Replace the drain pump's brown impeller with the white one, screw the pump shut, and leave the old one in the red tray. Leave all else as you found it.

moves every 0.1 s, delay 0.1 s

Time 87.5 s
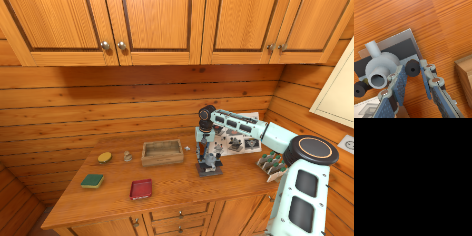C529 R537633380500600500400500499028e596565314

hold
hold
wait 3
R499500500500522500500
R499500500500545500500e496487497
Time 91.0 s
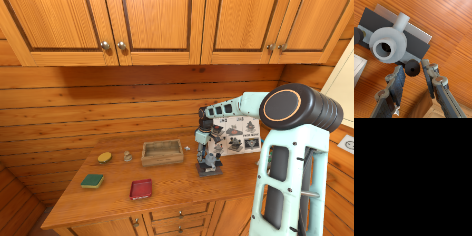C529 R537633380500600500441500419033e560525304

hold
hold
hold
hold
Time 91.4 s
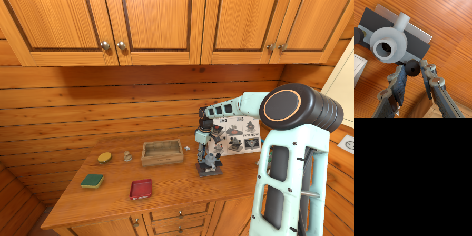C529 R537633380500600500442500418026e560525304

hold
R500500500500497500500
R500500499500478500500
R500500500500457500500
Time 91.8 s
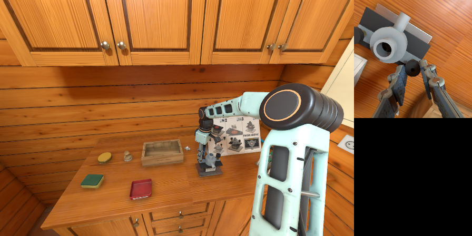C529 R537633380500600500447500415026e561526304

R500501500500446500500e518509503
R500501500500445500500
R500501500500445500500e519510503
R500501500500445500500
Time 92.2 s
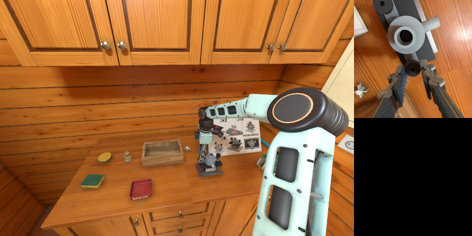C529 R537633380500600500533500405026e568529305

R500501501500446500500e518512504
R500501501500445500500
R500501501500444500500e519515504
R500501501500445500500
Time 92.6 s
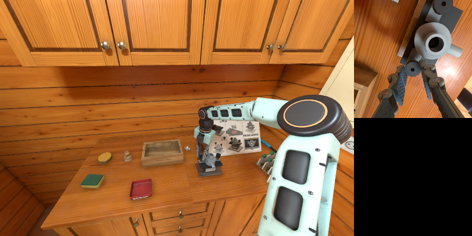C529 R537633380500600500587501450026e576534306

R500501501500446500500e517516505
R499501501500445500500
R499501501500445500500e516518506
R499501501500445500500
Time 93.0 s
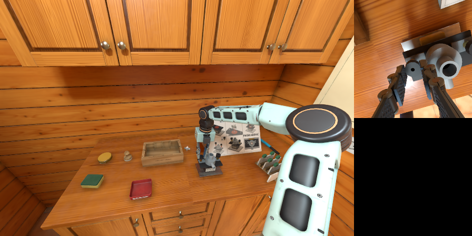C529 R537633380499600500596501529026e583541308

R499501501500444500500e515519506
R498501501500444500500
R498501501501446500500e513519505
R498501501501446500500
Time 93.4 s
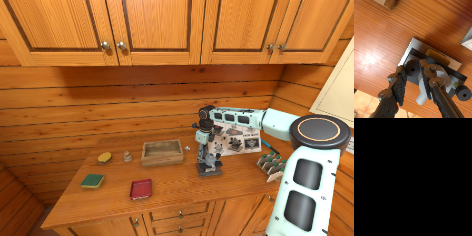C529 R537633380500600500534500594026e588549310

R498501501500445501500
R498502500500445501500e510519505
R498502500500445501500
R498502500500445500500e509519505
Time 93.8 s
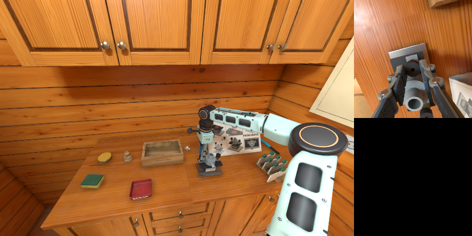C529 R538633380500600500464500593026e592556312

R498502500500446500500
R498502500500445501500e507517504
R499502499500445501500e507518504
R499502499500448500515
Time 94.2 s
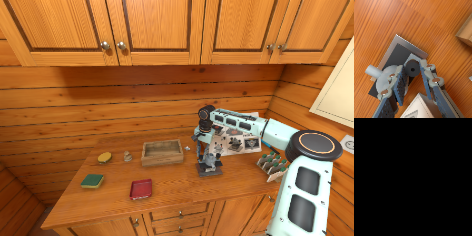C529 R537633381500600501407500538026e595563314

R499502499499467500507
hold
hold
R500500500500500501500
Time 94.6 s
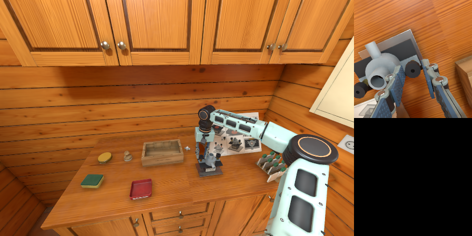C529 R537633380500600500400500499033e596565314

hold
hold
hold
R500500500500523500500e499496499
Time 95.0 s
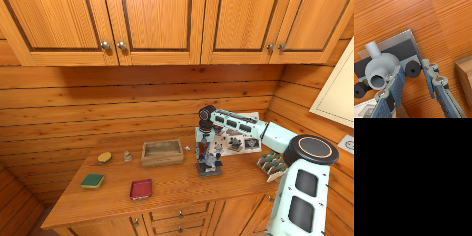C529 R537633380499600500400499499033e596565314

R500500500500546500500
R500500500500555500500e495485496
R500500500500555500500
R499500500500555500500e494486497
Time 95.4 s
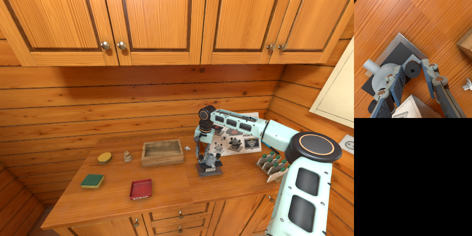C529 R537634380499600500425499567033e594559313

R500499500500555500500
R500500500500555500500e492484496
R500499500500555500500
R500500500500555500500e491484496
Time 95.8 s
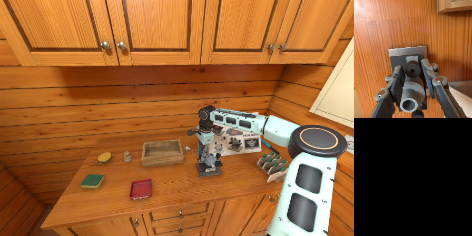C529 R537634380500600500488500599033e590552311

R500500500500555500500
R500500500500554501500
R500499500500555501500e488484495
R500499500500555500500
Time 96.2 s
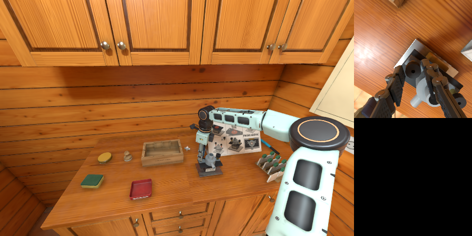C529 R537633380499600500572500570033e586544309

R500500500500555500500e486485497
R500500500500555500500
R501500500500555501500e486485497
R500499500500554500500
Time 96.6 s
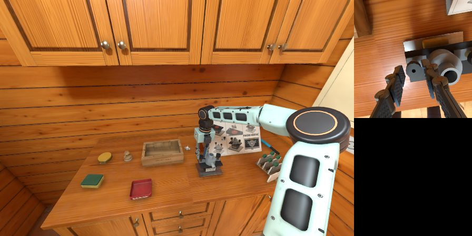C529 R537634380500600500600500505033e579538307

R500500500500554500500e484486496
R499500500500555500500
R500500500500555500500e483488496
R500499500500555500500
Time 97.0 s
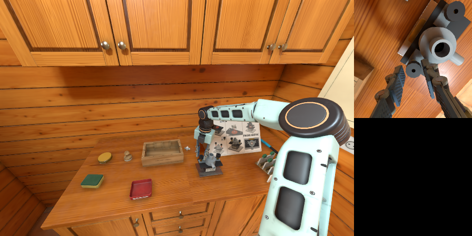C529 R537634380500600500564500423033e572532306

R500499500500555501500
R500499501501555500500e484490497
R500500500500554500500
R500500500500555500500
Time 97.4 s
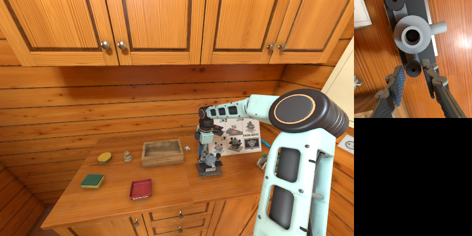C529 R537634380500600500487500401033e564527305

R500500500500551500500e485493498
R500500500500532500500
hold
hold
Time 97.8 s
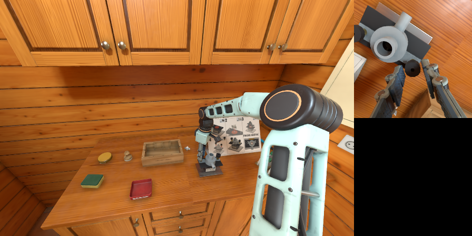C529 R537633380500600500442500419033e560526304

R499500500500500500467
hold
R500500500
hold
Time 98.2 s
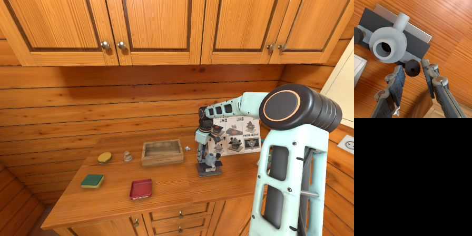C529 R537633380500600500442500419033e560526304

hold
hold
hold
hold
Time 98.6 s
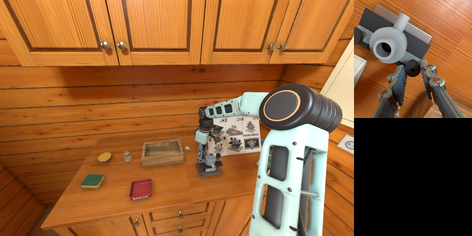C529 R537633380500600500442500419026e560526304

R500500500500496500500
R500500500500477500500
R500500500500456500500e514505501
R500500500500447500500
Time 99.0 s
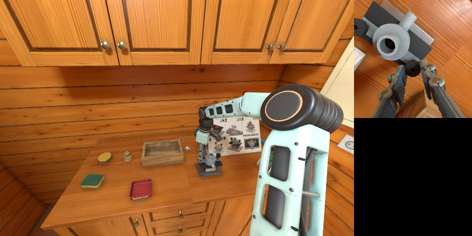C529 R537634380500600500472500404026e563527304

R501500500500446500500e518509502
R501500500500446500500
R501500501500446500500e519511502
R501500501500445500500
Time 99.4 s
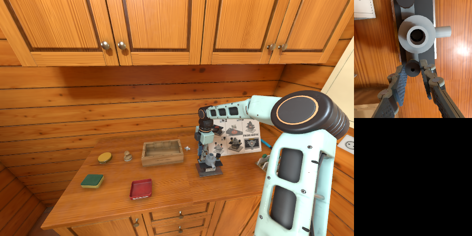C529 R537633380500600500551500414026e570531305

R501501501500445500500e519513503
R500501502500445500500
R500501502500446500500e518515504
R500501502500445500500
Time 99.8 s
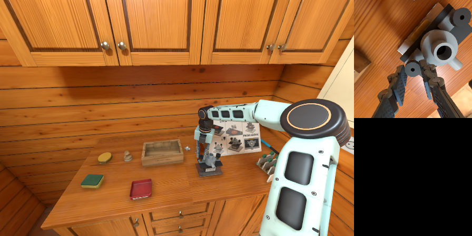C529 R537633380500600500599500488026e578536307

R500501502500445500500e517517504
R499501502500445500500
R499501502500445500500e515518505
R499501502500445500500
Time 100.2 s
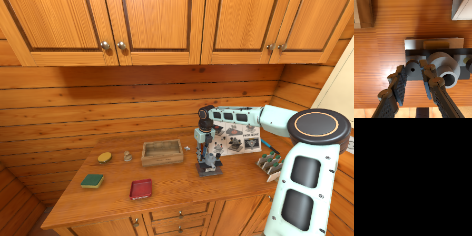C529 R537633380500600500583500556026e584543309

R499501502500445501500e514518505
R498501502501445501500
R498501501500445501500e512519505
R498501501500445500500
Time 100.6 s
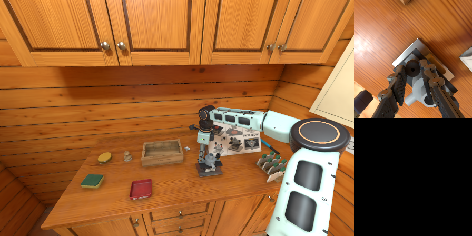C529 R538633380500600500515500599026e590551311

R498501501500444500500e510519505
R498501501500444501500
R498501500500445501500e509519505
R498501500500446500500
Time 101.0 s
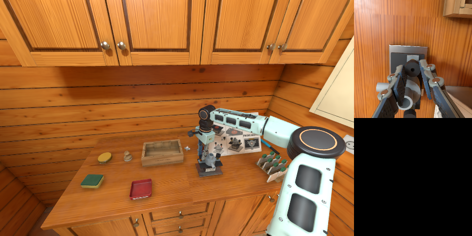C529 R538633380500600500430500571026e593558312

R498501500500445500500e506518505
R498501500500445500500
R499501499500449500515
R499501499500468500507e503510503
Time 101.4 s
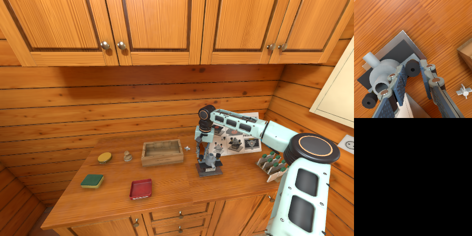C529 R537633381500600501400500510026e596564314

R499501499499488500500
hold
R500500500500500500500
hold
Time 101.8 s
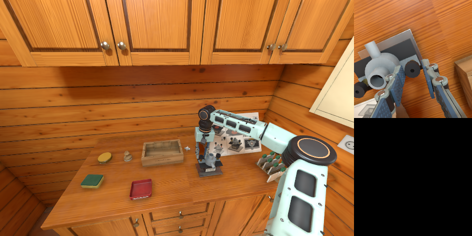C529 R537634380500600500400500499033e596566315

hold
R500500500500523500500
R500500500500546500500e496487496
R500500500500555500500
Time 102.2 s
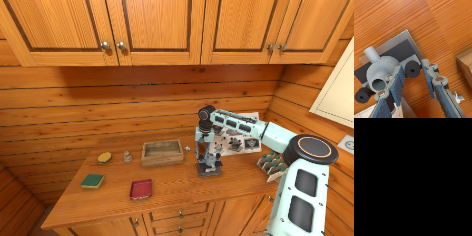C529 R537633380500600500409500541033e595563314

R500500500500555500500e495486496
R500500500500555500500
R500500500500555501500e494485496
R500500500500555501500
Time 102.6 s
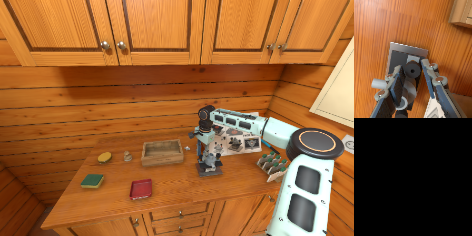C529 R537633380499600500468500595033e593556312

R500500500500555500500e492484496
R500500500500555500500
R500500500500554500500e490483496
R500499500500554500500
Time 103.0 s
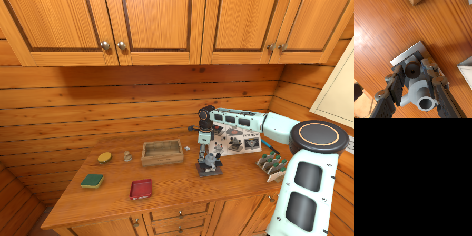C529 R537634380500600500548500588033e589549310

R500499500500554500500e488484496
R500500500500555500500
R500500500500556501500e487484495
R500499500500555501500
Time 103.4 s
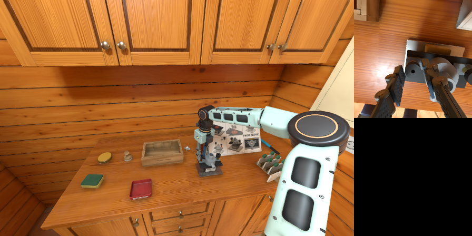C529 R537633380500600500594500534033e583541308

R500500500500554500500e486485496
R500500500500555500500
R500500500500555500500
R500499500500555500500e484487496
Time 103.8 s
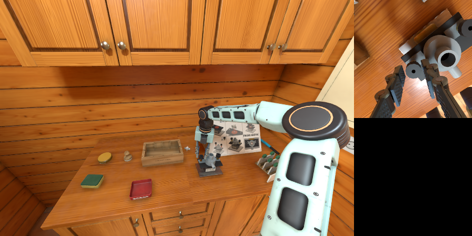C529 R537634380500600500584500446033e575534306

R500499500500554500500
R501500500500554500500
R500500500500554500500e484489497
R500500500500555500500
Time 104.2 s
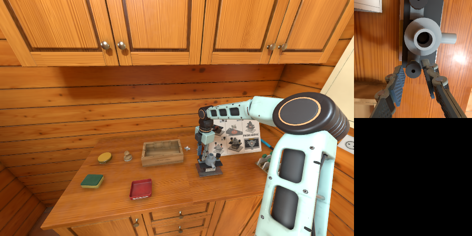C529 R537634380500600500528500404033e568530305

R501500500500554500500
R499499500501555500500e484492497
R499499500501551500500
R500500500500532500500
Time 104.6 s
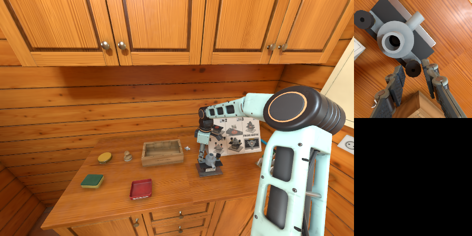C529 R537633380500600500445500417033e561526304

hold
hold
R501500500500500500467
hold
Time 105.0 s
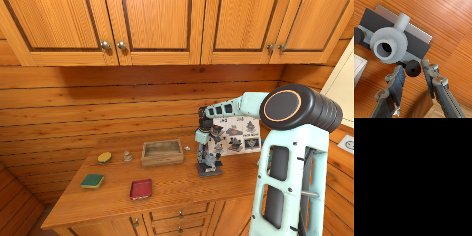C529 R537633380500600500442500419027e560526304

R500500500
hold
R500500500500496500500
R500500500500477500500
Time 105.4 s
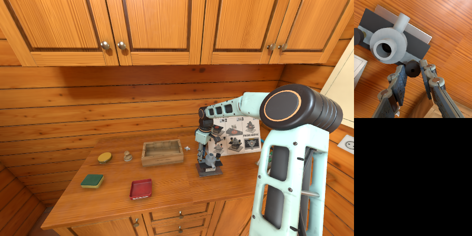C529 R537633380500600500447500415026e560526304

R500500500500456500500e515506501
R501500500500447500500
R501500501500446500500
R501501501500446500500e519510502
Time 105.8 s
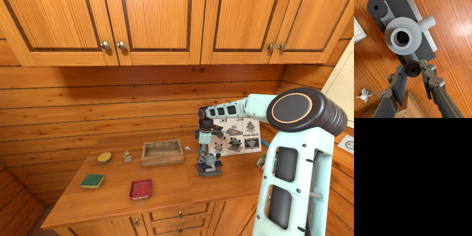C529 R537633380500600500512500401026e566529305

R501501501500445500500
R501501501500445500500e519513503
R501501501500445500500
R501501501500446500500e519515504
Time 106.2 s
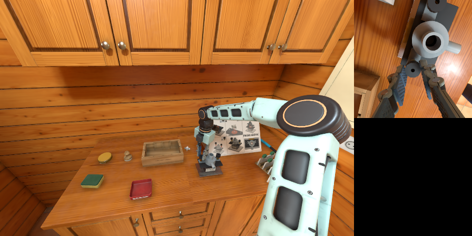C529 R537633380500600500587500450026e574533306

R500501501500446500500
R500501501500445500500
R500501501500445500500e516517505
R500501501500446500500
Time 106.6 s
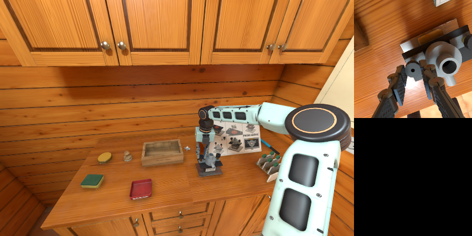C529 R537633380500600500598500520026e582540307

R500501501500445500500e515519506
R500501501500445500500
R500501501500445500500e513519506
R500501501500445500500
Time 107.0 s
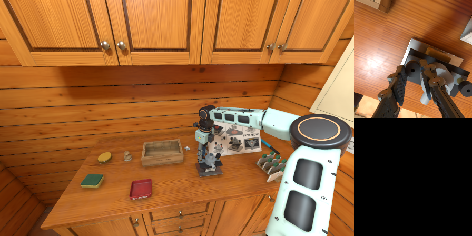C529 R537633380500600500544500590026e588547310

R500501501500445500500e511518505
R499501501501445500500
R499501501500445500500e510519505
R499501501500445500500
